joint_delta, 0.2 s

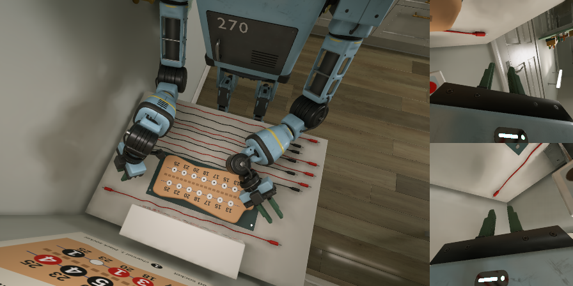R joints 38 0 -10 86 -27 -90 46, 580 -288 143, 47 -45 -76, 68 73 -1, 26. L joints 36 4 -41 74 -50 -93 57, 553 239 111, 55 77 -32, -62 64 47, 29. Torso joints 519. Base. Camera 599 85 836, -30 -14 -94, -31 95 -5

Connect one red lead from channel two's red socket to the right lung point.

R499500500498500501500500 L551464582403594545582500 B500500500
